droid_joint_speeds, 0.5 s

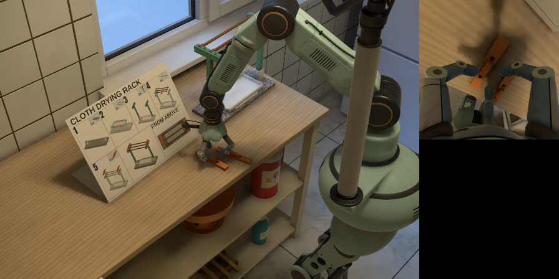R joints -26 45 106 -5 25 115, 426 218 33, 0 0 -100, 10 -99 0, 42, tips 0 -29 133, 25 14 133, -25 14 133. Torso joints 317. Base. Camera -475 1180 1289, 51 -54 -67, -72 -69 0

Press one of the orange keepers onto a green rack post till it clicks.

[0.00, 0.02, -0.01, 0.00, -0.01, 0.00, 0.71, 0.000, 0.000, 0.000, 0.000, 0.000, 0.000, 0.000, 0.000, 0.000, 0.000, 0.000, 0.000, 0.000]
